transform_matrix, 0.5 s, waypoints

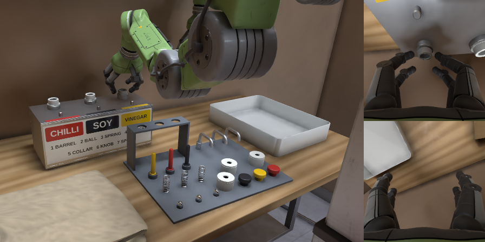R 718 -233 257, 0 0 -100, 39 92 0, 126, tips 18 -74 147, 18 74 147, -18 74 147, -18 -74 147. L 689 95 184, 55 -8 -83, 16 99 1, 41, tips 18 28 146, 18 -28 147, -18 -26 146, -18 26 146. Base. Camera -247 537 501, 74 -55 -39, -57 -82 6
right matrix: -0.922 0.386 -0.002 0.718 0.386 0.922 0.003 -0.233 0.003 0.002 -1.000 0.257; gripper: 0.126; thumb: 0.018 -0.074 0.147; index: 0.018 0.074 0.147; middle: -0.018 0.074 0.147; ring: -0.018 -0.074 0.147
left matrix: -0.820 0.158 0.550 0.689 0.135 0.987 -0.083 0.095 -0.556 0.006 -0.831 0.184; gripper: 0.041; thumb: 0.018 0.028 0.146; index: 0.018 -0.028 0.147; middle: -0.018 -0.026 0.146; ring: -0.018 0.026 0.146
base: 0.000 0.000 0.000

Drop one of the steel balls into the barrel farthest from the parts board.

left matrix: -0.825 0.167 0.540 0.678 0.142 0.986 -0.089 0.095 -0.548 0.003 -0.837 0.213; gripper: 0.033; thumb: 0.019 0.024 0.146; index: 0.018 -0.023 0.147; middle: -0.018 -0.023 0.147; ring: -0.018 0.023 0.147
